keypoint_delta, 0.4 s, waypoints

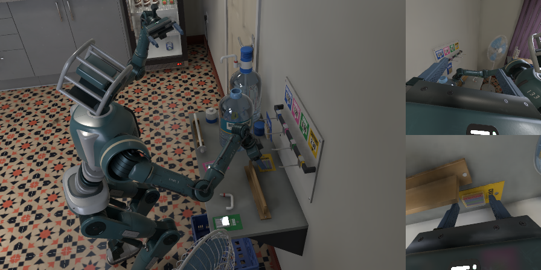R 197 1226 1249, 45 89 5, -9 0 100, 68. L -182 745 1514, 48 7 -88, -86 22 -45, 110. Base. Camera 1264, -3 65 76, 100 5 0

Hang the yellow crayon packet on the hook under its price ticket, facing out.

R520520502500500500500500500 L500501500 B500500500
